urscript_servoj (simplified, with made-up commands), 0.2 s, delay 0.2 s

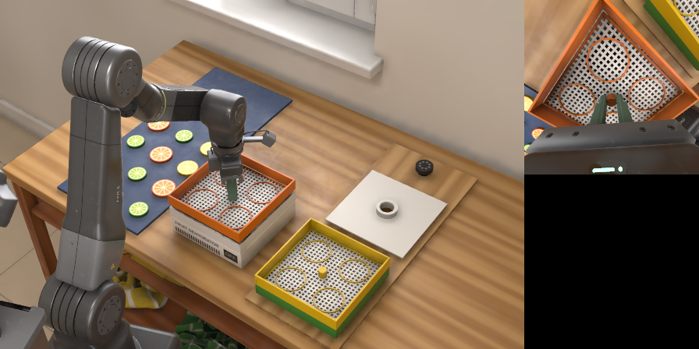R joints 10 32 94 0 54 56, 489 -139 104, -1 0 -100, -91 -41 0, 17. Torso joints 469. Base. Camera -714 -622 1352, 69 24 -68, 28 -96 -4
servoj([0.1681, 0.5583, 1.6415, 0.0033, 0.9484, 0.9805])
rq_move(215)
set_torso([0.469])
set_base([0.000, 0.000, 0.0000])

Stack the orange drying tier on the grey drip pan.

servoj([0.1681, 0.5723, 1.6504, 0.0029, 0.9254, 0.9803])
rq_move(226)
